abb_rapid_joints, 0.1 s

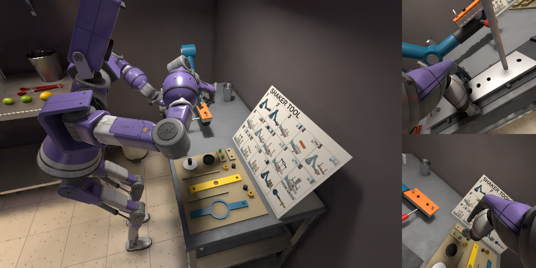R joints 117 38 -71 116 65 -92 64, 505 -64 307, 0 0 -100, 99 17 0, 11, tips 15 29 124, 15 65 125, 6 43 74, -10 40 66. L joints 47 84 -61 134 18 -50 75, 371 286 26, 0 0 -100, -100 2 0, 73, tips 14 -3 124, 24 -91 126, 7 -91 126, -10 -40 66. Torso joints 433. Base. Camera 303 -792 796, 19 73 -65, 97 -25 -1
T_ROB_R: MoveAbsJ [116.8,37.5,-70.9,115.9,65.1,-92.4,64.3], vmax, fine, tool0;
T_ROB_R: g_MoveTo 10.8;
T_ROB_R: Set_thumb [15.2,28.5,124.0];
T_ROB_R: Set_index [15.0,65.5,124.9];
T_ROB_R: Set_middle [5.9,43.1,73.8];
T_ROB_R: Set_ring [-9.9,40.4,66.3];
T_ROB_L: MoveAbsJ [47.3,84.2,-61.1,133.7,17.6,-50.0,74.8], vmax, fine, tool0;
T_ROB_L: g_MoveTo 72.9;
T_ROB_L: Set_thumb [14.4,-2.7,124.4];
T_ROB_L: Set_index [23.9,-90.5,125.7];
T_ROB_L: Set_middle [6.7,-90.6,125.7];
T_ROB_L: Set_ring [-10.0,-40.2,65.9];
Set_torso [432.9];
Set_base [0.0,0.0,0.0];

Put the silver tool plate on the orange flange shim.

T_ROB_R: g_MoveTo 11.0;
T_ROB_R: Set_thumb [15.2,28.4,124.1];
T_ROB_R: Set_index [14.8,65.1,124.8];
T_ROB_R: Set_middle [5.7,43.3,74.0];
T_ROB_R: Set_ring [-9.9,40.4,66.4];
T_ROB_L: MoveAbsJ [47.3,84.2,-61.1,133.8,17.6,-50.1,74.9], vmax, fine, tool0;
T_ROB_L: g_MoveTo 67.6;
T_ROB_L: Set_thumb [15.4,-7.7,124.4];
T_ROB_L: Set_index [23.9,-86.5,125.7];
T_ROB_L: Set_middle [6.7,-85.6,125.8];
T_ROB_L: Set_ring [-10.0,-40.2,66.0];
Set_base [-0.1,-0.1,0.0];
